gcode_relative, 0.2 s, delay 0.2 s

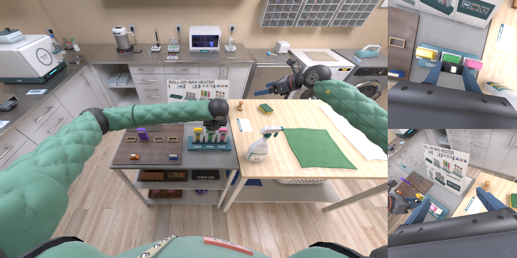R 783 -335 1262, 54 59 -60, 71 -71 -6, 110. L 684 -94 1087, 38 0 -93, 1 -100 0, 49. Base. Camera 144 -4 1671, 67 1 -74, 2 -100 0

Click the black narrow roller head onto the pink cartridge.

T2 G91 G1 X5.6 Y-19.0 Z-8.7 A0.0 B0.0 C0.0 S38.3
